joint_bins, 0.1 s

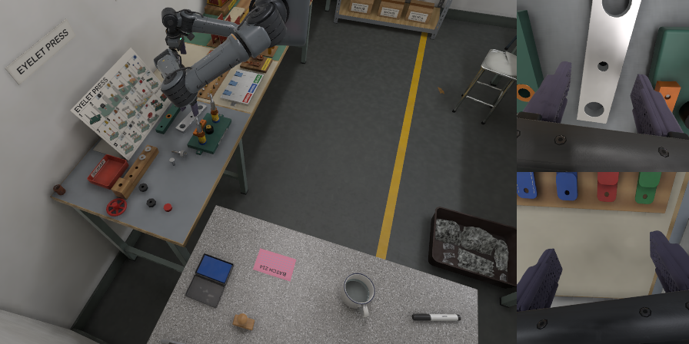R joints 18 -7 -7 92 -13 -111 21, 516 -138 935, 0 0 -100, 0 100 0, 94. L joints 64 32 -92 95 -75 -24 -143, 420 142 859, 0 0 -100, -92 40 -1, 64. Torso joints 512. Base. Camera -63 1172 1919, 9 -55 -83, -99 -12 -4

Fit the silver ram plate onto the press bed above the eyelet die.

128 128 128 128 128 128 128 255 128 126 123 124 134 129 126 175 128 128 128 128
